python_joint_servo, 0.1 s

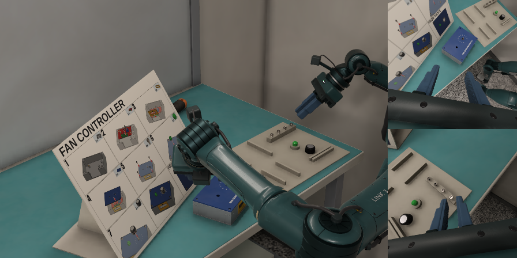R joints -6 45 14 124 -117 73 -13, 440 -314 909, 61 36 -71, 50 -86 -1, 17. L joints 99 75 -90 103 -59 69 -45, 463 275 1047, 22 -60 -77, -94 -35 0, 50. Torso joints 374. Base. Camera -11 1272 1783, 39 -78 -49, -90 -44 -2
right.servo_j([-0.106, 0.787, 0.244, 2.163, -2.040, 1.269, -0.218])
right.gripper.move(0.017)
left.servo_j([1.728, 1.313, -1.569, 1.804, -1.026, 1.197, -0.777])
left.gripper.move(0.050)
torso.move(0.374)
base.move(0.000, 0.000, 0.000)

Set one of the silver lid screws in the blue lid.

right.servo_j([-0.099, 0.785, 0.232, 2.157, -2.047, 1.264, -0.218])
left.servo_j([1.724, 1.307, -1.567, 1.790, -1.012, 1.212, -0.809])
